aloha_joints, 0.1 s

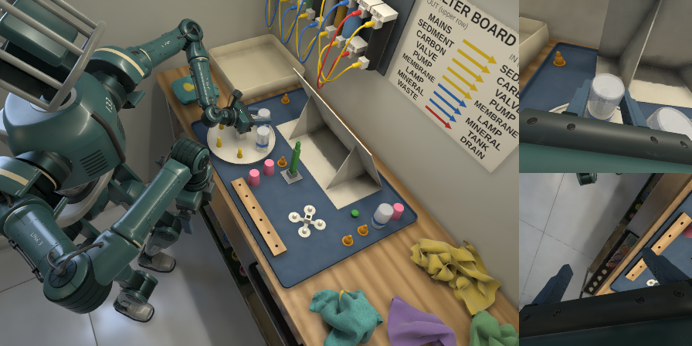R joints 105 30 -85 104 -74 98 -104, 408 -82 1094, 0 0 -100, 0 100 0, 110. L joints 73 77 -109 127 -8 -88 -64, 447 438 944, 74 60 -31, 63 -78 0, 43. Torso joints 403. Base. Camera 640 -503 1877, -12 59 -80, 96 27 6
[1.267, 1.345, -1.903, 2.217, -0.138, -1.528, -1.120, 0.40, 1.840, 0.518, -1.492, 1.817, -1.289, 1.716, -1.812, 1.00, 0.403, 0.000, 0.000, 0.000]

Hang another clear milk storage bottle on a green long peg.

[1.261, 1.341, -1.906, 2.211, -0.143, -1.526, -1.114, 0.34, 1.840, 0.517, -1.492, 1.816, -1.289, 1.716, -1.813, 1.00, 0.403, 0.000, 0.000, 0.000]
